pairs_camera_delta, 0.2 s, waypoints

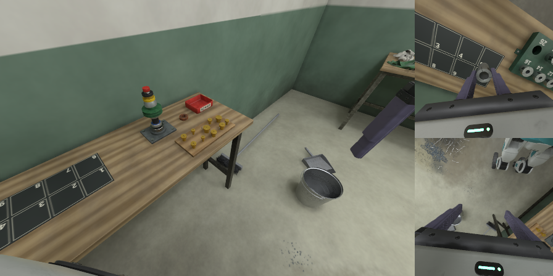R 360 33 284, 0 72 70, -98 -14 15, 128. L -709 244 332, -11 70 70, -20 68 -71, 43. Base. Camera 547, 0 -72 -70

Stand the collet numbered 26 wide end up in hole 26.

R: position x=+1 y=+0 z=+1 rotation rx=+0.1 ry=-0.1 rz=+0.1 | L: position x=+1 y=-2 z=+0 rotation rx=-0.1 ry=-0.1 rz=+0.1 grip=-10 | base forward=-47 left=-2 turn_left=+5.0
